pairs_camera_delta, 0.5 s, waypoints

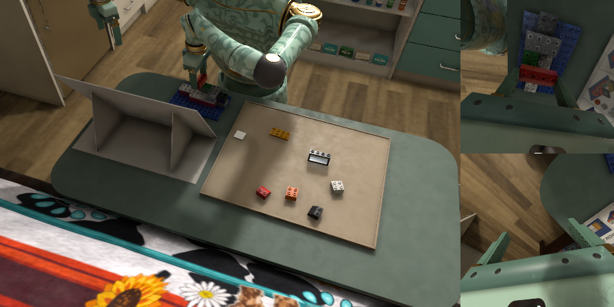R -408 -406 1337, -2 64 77, 64 60 -48, 110. L -106 -251 1337, 0 65 76, -38 70 -60, 63. Base. Camera 957, 2 -64 -77

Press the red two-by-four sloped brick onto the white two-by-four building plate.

R: position x=+1 y=-1 z=-1 | L: position x=-9 y=+0 z=+10 rotation rx=+0.2 ry=-0.2 rz=+0.6 grip=-10 | base forward=+0 left=+0 turn_left=+0.0
